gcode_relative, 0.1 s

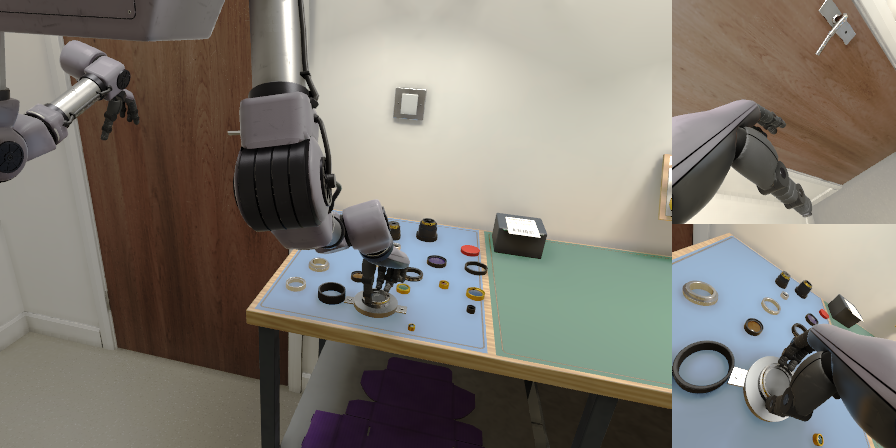R 234 -371 32, -1 1 -100, 96 -29 -1, 46, tips 16 15 124, 23 75 125, 5 76 124, -12 43 56, -28 40 51. L 419 353 271, 17 30 -94, -98 -2 -18, 96, tips 15 12 123, 26 -105 124, 5 -106 125, -16 -106 122, -40 -102 103. Base. Camera -592 -474 544, 89 21 -40, 25 -97 5

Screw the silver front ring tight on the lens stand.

T1 G91 G1 X-0.5 Y-0.2 Z0.3 A0.3 B0.2 C-10.3 S30.8
T1 M100 (thumb) 0.3 -2.1 0.9
T1 M100 (index) 0.6 1.0 1.2
T1 M100 (middle) 0.0 1.3 0.3
